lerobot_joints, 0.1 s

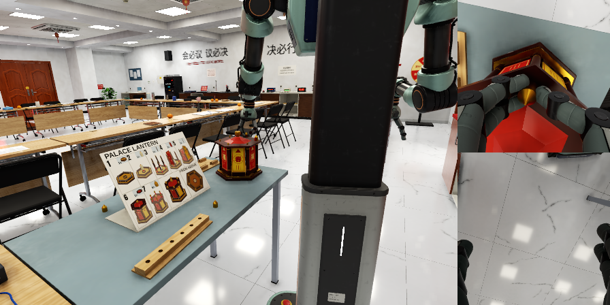R joints 7 14 93 14 -100 -89, 451 -322 968, 0 0 -100, 0 100 0, 126, tips 0 -75 146, 12 74 147, -12 74 147. L joints 32 9 55 4 -87 70, 573 334 950, 0 7 -100, -26 -96 -6, 6, tips 0 9 141, 12 -13 146, -12 -15 146. Torso joints 931. Base. Camera -810 184 1249, 94 18 -28, 17 -98 -3
{"right_j1.pos": 6.8, "right_j2.pos": 14.3, "right_j3.pos": 93.4, "right_j4.pos": 14.5, "right_j5.pos": -100.2, "right_j6.pos": -89.1, "right_grip.pos": 100, "right_thumb_x.pos": 0.0, "right_thumb_y.pos": -74.9, "right_thumb_z.pos": 145.6, "right_index_x.pos": 11.5, "right_index_y.pos": 73.7, "right_index_z.pos": 146.7, "right_middle_x.pos": -11.5, "right_middle_y.pos": 73.7, "right_middle_z.pos": 146.7, "left_j1.pos": 32.0, "left_j2.pos": 9.1, "left_j3.pos": 54.8, "left_j4.pos": 4.0, "left_j5.pos": -87.1, "left_j6.pos": 70.1, "left_grip.pos": 5, "left_thumb_x.pos": 0.0, "left_thumb_y.pos": 9.0, "left_thumb_z.pos": 141.4, "left_index_x.pos": 11.5, "left_index_y.pos": -12.8, "left_index_z.pos": 145.7, "left_middle_x.pos": -11.5, "left_middle_y.pos": -14.8, "left_middle_z.pos": 146.1, "t1.pos": 931.3, "forward.pos": 0.0, "left.pos": 0.0, "turn_left.pos": 0.0}

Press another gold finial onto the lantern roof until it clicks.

{"right_j1.pos": 6.6, "right_j2.pos": 14.6, "right_j3.pos": 93.9, "right_j4.pos": 14.8, "right_j5.pos": -100.4, "right_j6.pos": -89.0, "right_grip.pos": 100, "right_thumb_x.pos": 0.0, "right_thumb_y.pos": -74.9, "right_thumb_z.pos": 145.6, "right_index_x.pos": 11.5, "right_index_y.pos": 73.6, "right_index_z.pos": 146.8, "right_middle_x.pos": -11.5, "right_middle_y.pos": 73.6, "right_middle_z.pos": 146.8, "left_j1.pos": 31.0, "left_j2.pos": 9.4, "left_j3.pos": 57.8, "left_j4.pos": 4.7, "left_j5.pos": -89.2, "left_j6.pos": 70.2, "left_grip.pos": 0, "left_thumb_x.pos": 0.0, "left_thumb_y.pos": -23.1, "left_thumb_z.pos": 119.0, "left_index_x.pos": 11.5, "left_index_y.pos": 17.7, "left_index_z.pos": 128.8, "left_middle_x.pos": -11.5, "left_middle_y.pos": 18.3, "left_middle_z.pos": 128.5, "t1.pos": 930.8, "forward.pos": 0.0, "left.pos": 0.0, "turn_left.pos": 0.0}
